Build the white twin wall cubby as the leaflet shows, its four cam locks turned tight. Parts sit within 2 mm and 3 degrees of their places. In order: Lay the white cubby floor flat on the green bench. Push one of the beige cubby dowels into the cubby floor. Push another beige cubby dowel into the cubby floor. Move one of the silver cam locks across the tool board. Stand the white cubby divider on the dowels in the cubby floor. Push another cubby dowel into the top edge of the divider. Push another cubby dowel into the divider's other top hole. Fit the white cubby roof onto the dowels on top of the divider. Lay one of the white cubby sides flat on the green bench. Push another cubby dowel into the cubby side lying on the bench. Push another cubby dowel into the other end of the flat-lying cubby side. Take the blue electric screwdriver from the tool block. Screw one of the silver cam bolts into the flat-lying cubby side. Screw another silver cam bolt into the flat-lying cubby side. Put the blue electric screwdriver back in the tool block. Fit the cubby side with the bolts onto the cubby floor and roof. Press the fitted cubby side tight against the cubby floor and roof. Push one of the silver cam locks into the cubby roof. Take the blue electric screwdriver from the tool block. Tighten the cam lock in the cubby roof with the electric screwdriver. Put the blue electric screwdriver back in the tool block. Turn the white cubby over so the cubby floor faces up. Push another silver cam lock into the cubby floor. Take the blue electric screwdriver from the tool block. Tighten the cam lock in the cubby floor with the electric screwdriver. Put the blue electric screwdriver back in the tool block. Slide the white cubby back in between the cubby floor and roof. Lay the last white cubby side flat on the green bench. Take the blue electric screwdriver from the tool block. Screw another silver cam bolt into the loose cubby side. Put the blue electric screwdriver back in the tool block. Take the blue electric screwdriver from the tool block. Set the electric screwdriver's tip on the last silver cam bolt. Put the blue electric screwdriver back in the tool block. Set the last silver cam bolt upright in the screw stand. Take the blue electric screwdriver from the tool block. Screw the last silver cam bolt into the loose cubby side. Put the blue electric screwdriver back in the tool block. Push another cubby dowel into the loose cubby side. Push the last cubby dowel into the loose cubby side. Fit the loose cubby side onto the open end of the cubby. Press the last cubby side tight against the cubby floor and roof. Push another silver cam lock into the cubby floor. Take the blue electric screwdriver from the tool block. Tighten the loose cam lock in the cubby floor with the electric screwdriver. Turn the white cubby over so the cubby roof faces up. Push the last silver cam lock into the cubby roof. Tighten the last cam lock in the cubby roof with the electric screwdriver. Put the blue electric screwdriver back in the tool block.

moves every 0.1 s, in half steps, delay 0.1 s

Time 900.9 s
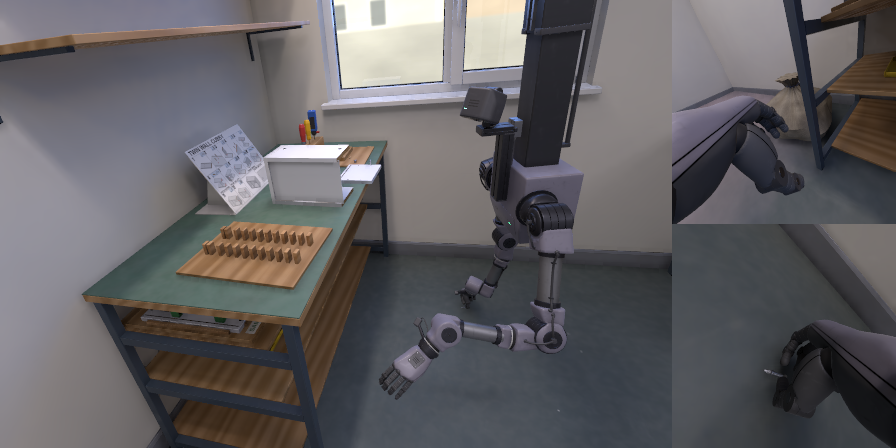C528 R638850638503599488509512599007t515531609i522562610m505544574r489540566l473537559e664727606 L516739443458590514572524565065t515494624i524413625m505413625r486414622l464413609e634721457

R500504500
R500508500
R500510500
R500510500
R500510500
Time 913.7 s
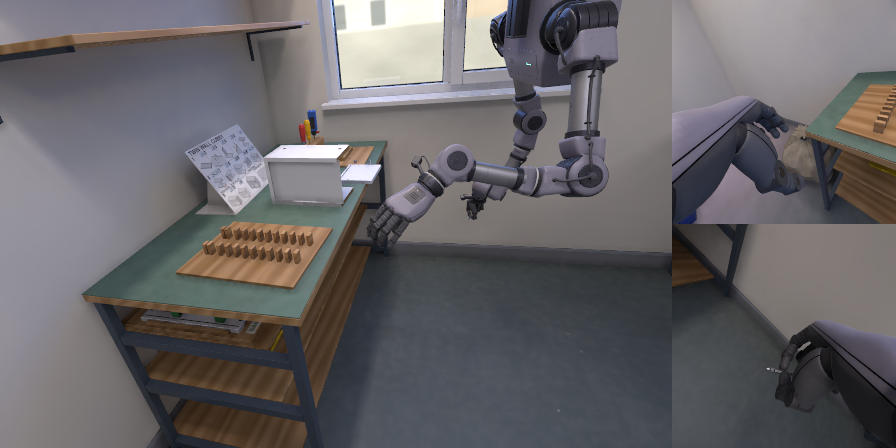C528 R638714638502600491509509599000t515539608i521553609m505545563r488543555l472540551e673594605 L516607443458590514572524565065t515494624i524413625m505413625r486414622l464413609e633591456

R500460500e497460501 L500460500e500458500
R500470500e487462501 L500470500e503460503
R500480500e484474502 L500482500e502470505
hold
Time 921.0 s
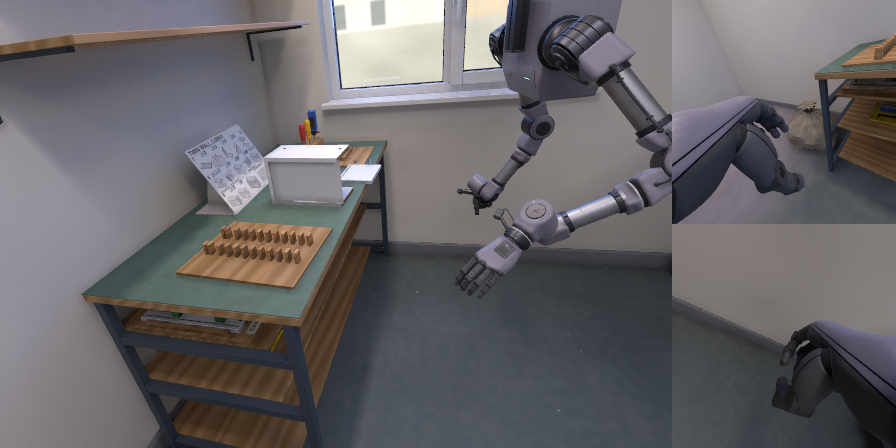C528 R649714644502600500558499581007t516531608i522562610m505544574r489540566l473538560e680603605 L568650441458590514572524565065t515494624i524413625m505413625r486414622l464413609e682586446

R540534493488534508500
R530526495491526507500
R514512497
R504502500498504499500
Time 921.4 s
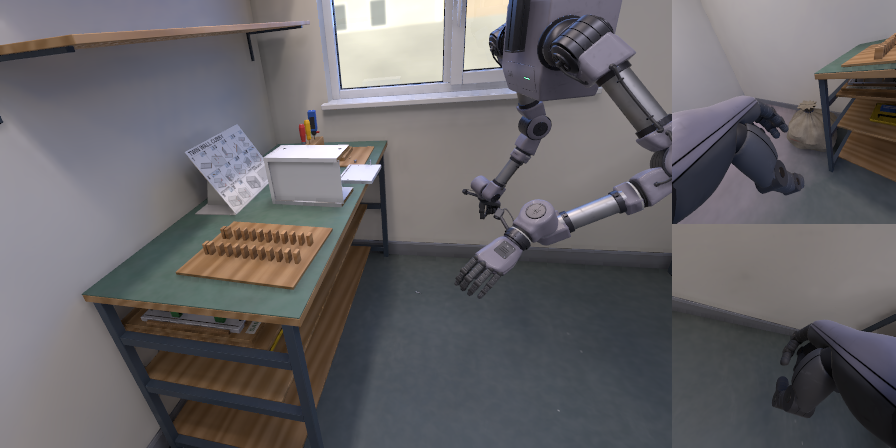C528 R656720642495600493574508567007t516531608i522562610m505544574r489540566l473538560e680603607 L568650441458590514572524565065t515494624i524413625m505413625r486414622l464413609e682586446

hold
hold
hold
B502499500
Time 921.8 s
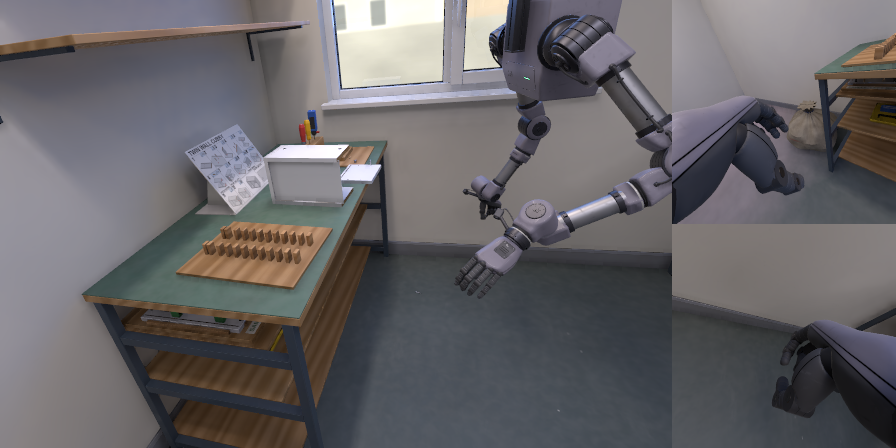C528 R656720642495600493575508566007t516531608i522562610m505544574r489540566l473538560e679603608 L568650441458590514572524565065t515494624i524413625m505413625r486414622l464413609e682586446

B509495501
B520490502
B531484504
B539479505
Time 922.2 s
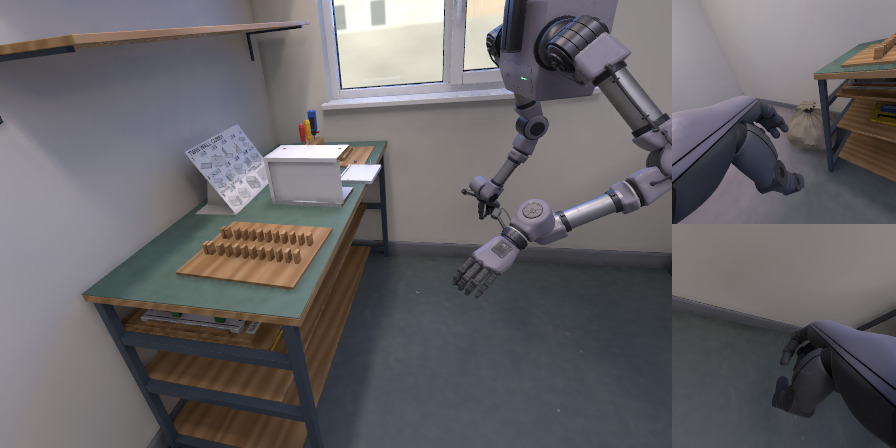C528 R651720645495600493574508566007t516531608i522562610m505544574r489540566l473538560e672603612 L564650444458590514572524565065t515494624i524413625m505413625r486414622l464413609e675586450

B547475506
B553473506
R498500499 B558471507
B559470507
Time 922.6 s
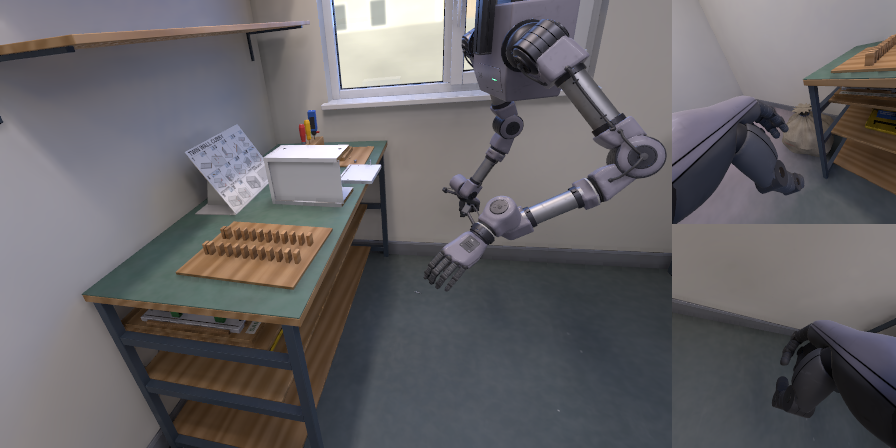C528 R628720656496600493573508568007t516531608i522562610m505544574r489540566l473538560e649603624 L545650454458590513571524566065t515494624i524413625m505413625r486414622l464413609e655586463

B558470507
B557470506
B553472506
B548475506
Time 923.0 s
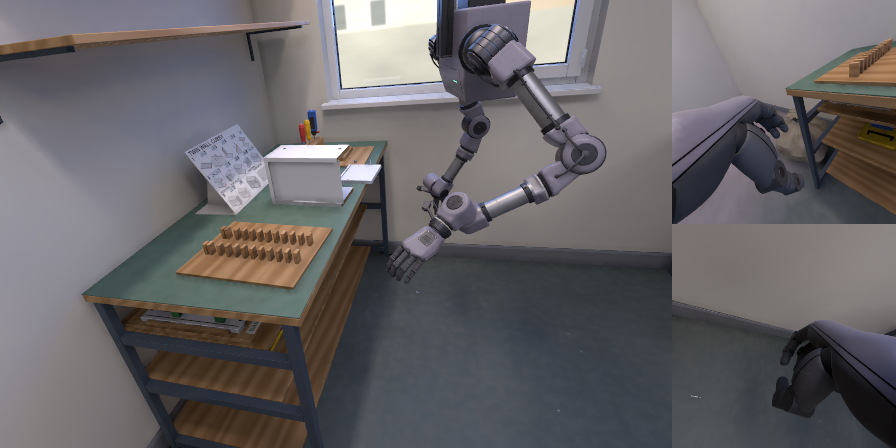C528 R601720669496600493572508569007t516531608i522562610m505544574r489540566l473538560e623603637 L522650465457590512570524568065t515494624i524413625m505413625r486414622l464413609e633586476

B540480505
B532486504
B522492502
B511497501
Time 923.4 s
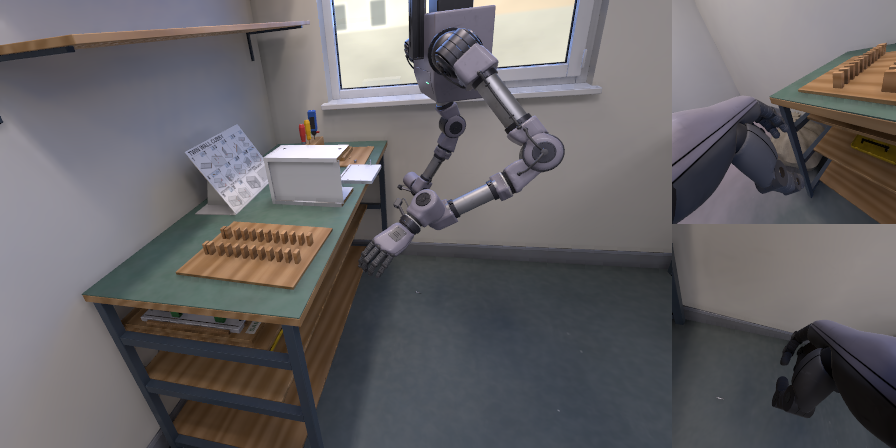C528 R582720677496600493571508570007t516531608i522562610m505544574r489540566l473538560e608603644 L506650472457590512569524569065t515494624i524413625m505413625r486414622l464413609e619586483

hold
R507500499
hold
hold
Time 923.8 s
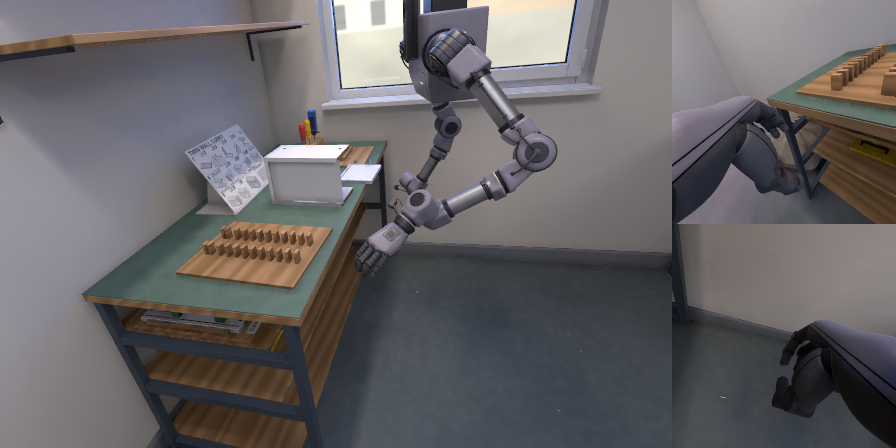C528 R582720677496600493571508570007t516531608i522562610m505544574r489540566l473538560e607603644 L505650471457590511569524569065t515494624i524413625m505413625r486414622l464413609e619586483

hold
hold
hold
R500502500 L500502500
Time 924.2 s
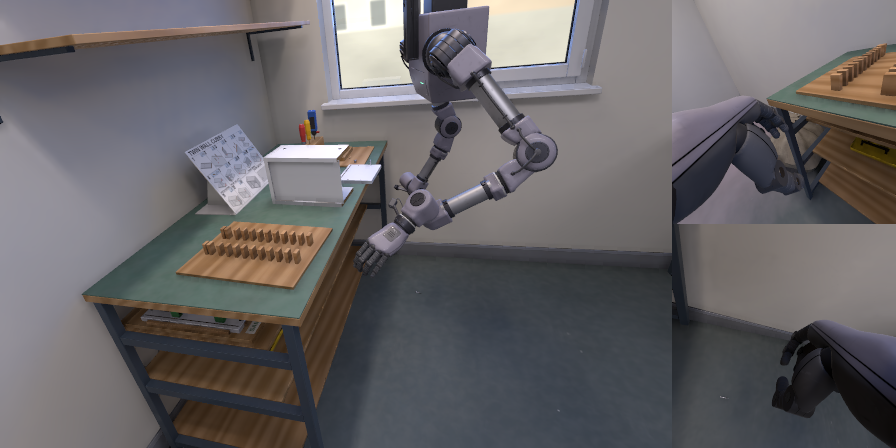C528 R581720677496600493571508570007t516531608i522562610m505544574r489540566l473538560e607603644 L505650472457590511569524569065t515494624i524413625m505413625r486414622l464413609e619586483

R500506500e500506500 L500506500e500506500
R500512500e502514501 L500514500e500514500
R500520500e502522501 L500520500e501522498
R500526500e500528500 L500526500e501526498
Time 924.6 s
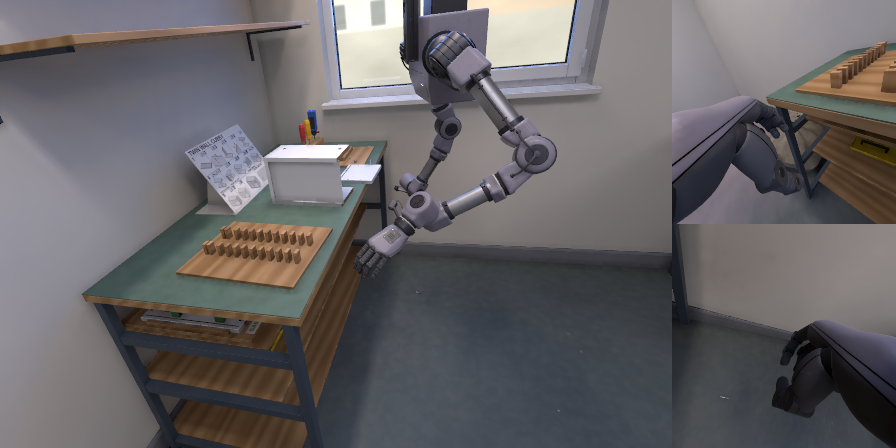C528 R581723677496600493571508570007t516531608i522562610m505544574r489540566l473538560e607606644 L505653472457590511569524569065t515494624i524413625m505413625r486414622l464413609e619588483

R500532500e500532500 L500532500e501532498
R500538500e500538500 L500538500e500538500
R500546500e496544498 L500544500e499544502
R500550500e492546499 L500550500e498546504
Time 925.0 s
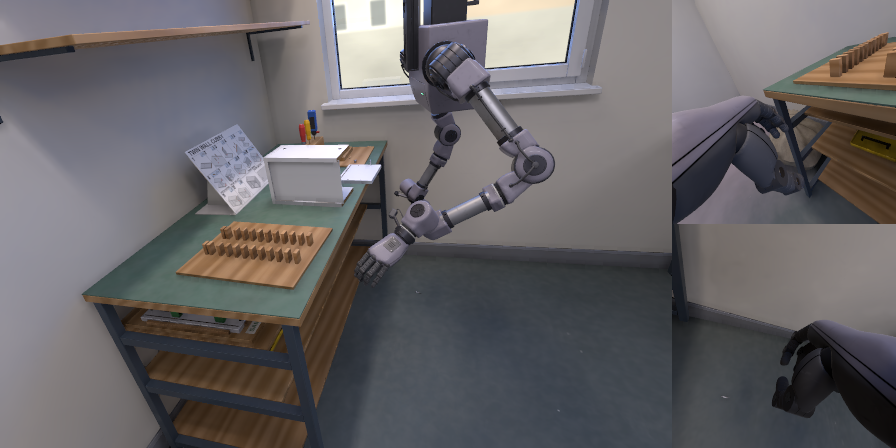C528 R581731677496600493571508570007t516531608i522562610m505544574r489540566l473538560e606614644 L505661472457590511569524569065t515494624i524413625m505413625r486414622l464413609e619596483

R500550500e492546499 L500550500e498546506
R500544500e496542500 L500546500e499544502
R498540499e500540500 L500540500e500540500
R500540500e502540501 L500540500e501540498
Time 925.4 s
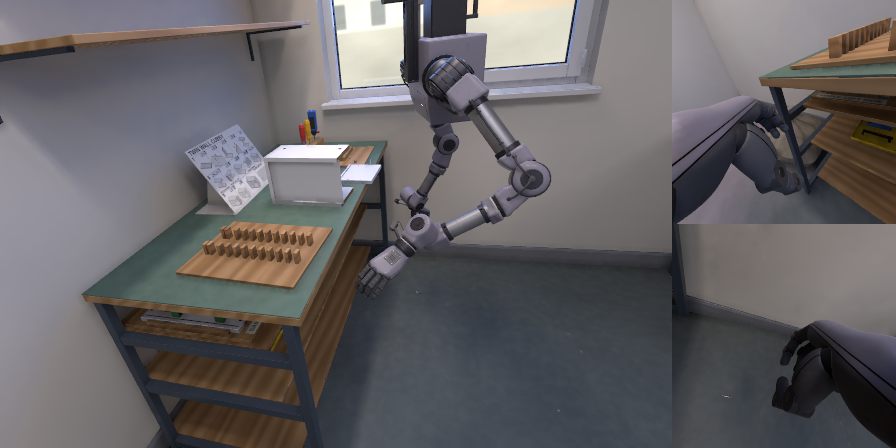C528 R581741677496600493571508570007t516531608i522562610m505544574r489540566l473538560e605623644 L505671472457590511568524569065t515494624i524413625m505413625r486414622l464413609e618606484

R500542500e498542499 L500542500e500542500
R500540500e500540500 L502540501e500540500
R500540500e500540500 L500540500e500540500
R500540500e502540501 L500538500e500540500
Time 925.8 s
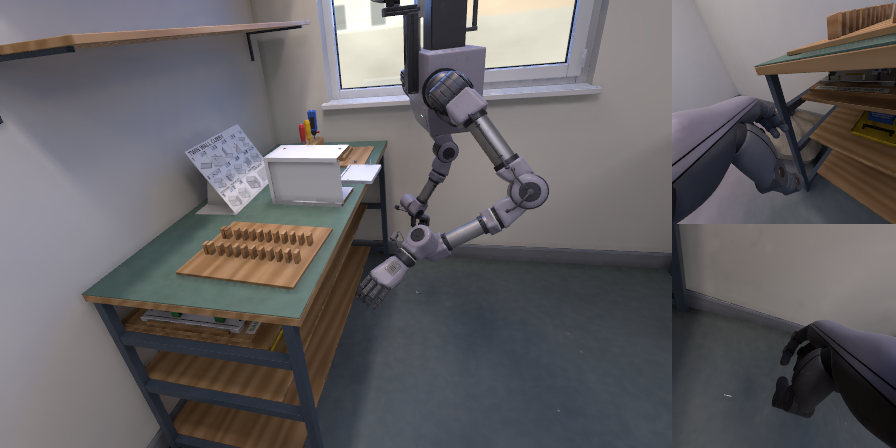C528 R581750677496600493571508570007t516531608i522562610m505544574r489540566l473538560e605632644 L505680472457590511569524569065t515494624i524413625m505413625r486414622l464413609e618615484

R500542500e500542500 L500542500e500542500
R500540500e502542501 L500542500e500542500
R500540500e502540501 L500540500e501540498
R500544500e500542500 L500542500e500542500
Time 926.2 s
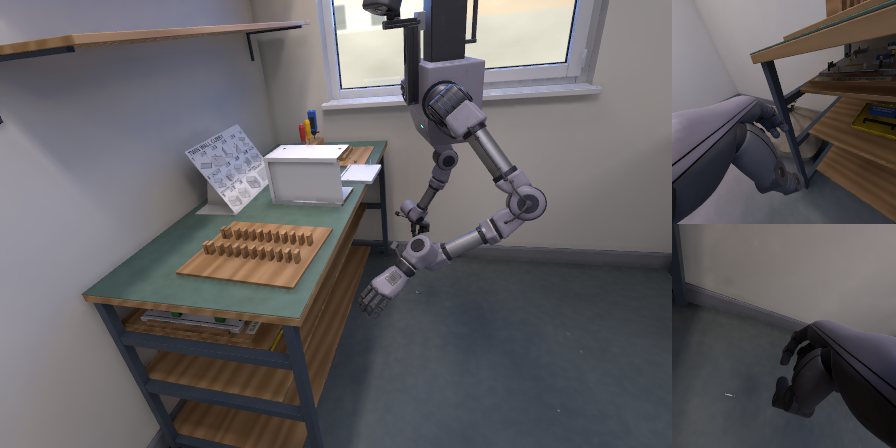C528 R581759677496600493571508570007t516531608i522562610m505544574r489540566l473538560e605641644 L505689472457590511568524569065t515494624i524413625m505413625r486414622l464413609e618624484

R500542500e500542500 L500542500e500542500
R500540500e502540501 L500540500e500542500
R500538500e502540501 L500540500e501540498
R500538500e502540501 L500538500e501538498
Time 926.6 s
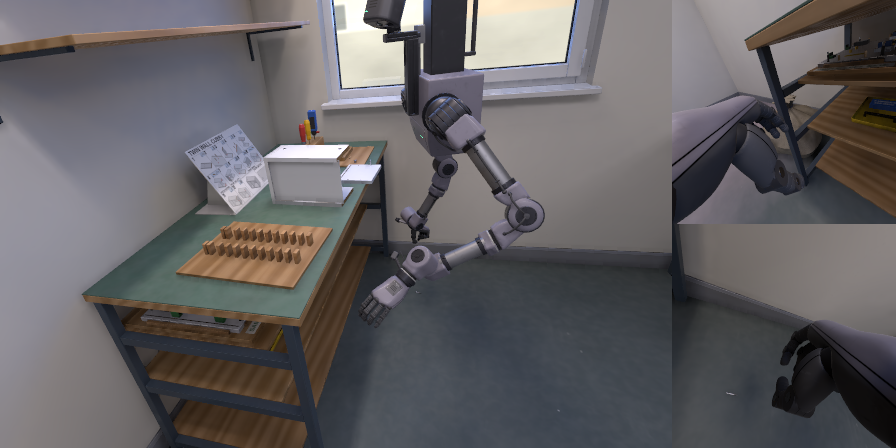C528 R581768677496600493571508570007t516531608i522562610m505544574r489540566l473538560e605650644 L505698472457590511568524569065t515494624i524413625m505413625r486414622l464413609e618633484

R500544500e498542499 L500542500e499542502
R500544500e498542499 L500542500e499542502
R500542500e500542500 L500542500e500542500
R500538500e504540502 L500540500e501540498
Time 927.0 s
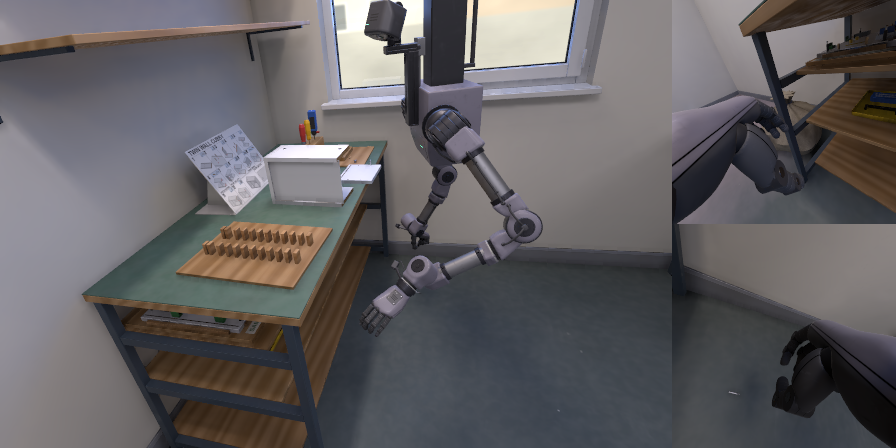C528 R581777677496600493571508570007t516531608i522562610m505544574r489540566l473538560e605659644 L505707472457590511569524569065t515494624i524413625m505413625r486414622l464413609e618642484

R500542500e500542500 L500544500e500544500
R500542500e500542500 L500542500e500542500
R499542502e500542500 L500542500e500542500
R500540500e502542501 L500540500e501540498
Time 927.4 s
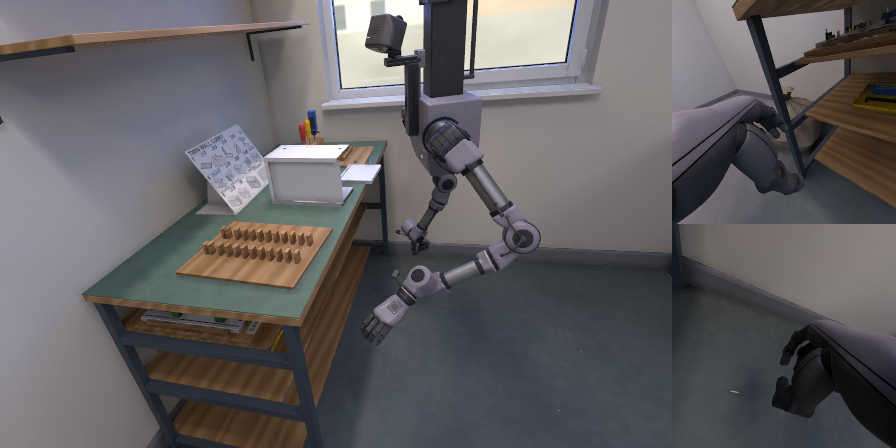C528 R581786677496600493571508570007t516531608i522562610m505544574r489540566l473538560e605668644 L505716472457590511569524569065t515494624i524413625m505413625r486414622l464413609e618651484

R500542500e500542500 L500542500e500542500
R501544498e500542500 L500542500e500542500
R500542500e500542500 L500542500e500542500
R500542500e500542500 L500542500e500542500
